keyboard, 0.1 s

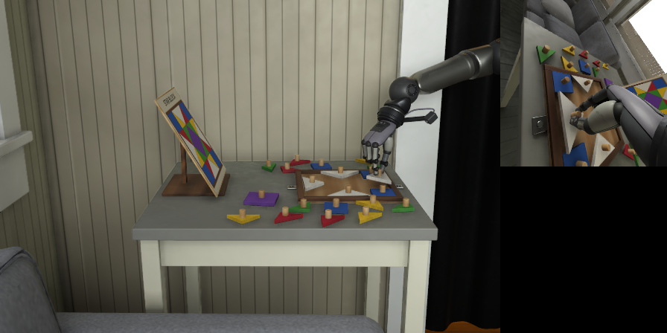R 295 362 1260, 0 100 -1, -80 -1 -60, 3, tips 13 27 105, 14 47 106, 5 38 53, -9 36 47. Base. Camera 406, -1 27 96, 100 2 0

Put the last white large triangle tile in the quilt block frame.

> a1 x3
